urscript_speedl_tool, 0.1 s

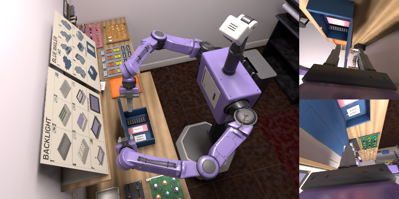R -153 886 568, -5 86 -51, 100 8 4, 0. L -182 989 448, -17 64 75, -97 0 -22, 50. Base. Camera 1184, -5 82 57, 100 6 0

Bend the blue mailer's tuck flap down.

speedl(in_tool([0.004, -0.233, 0.090, 0.14, -0.01, -0.32]), a=5) # right
rq_move(255) # right
speedl(in_tool([-0.006, 0.001, 0.052, 0.00, 0.00, 0.00]), a=5) # left
rq_move(120) # left
set_base([0.000, 0.000, 0.00])
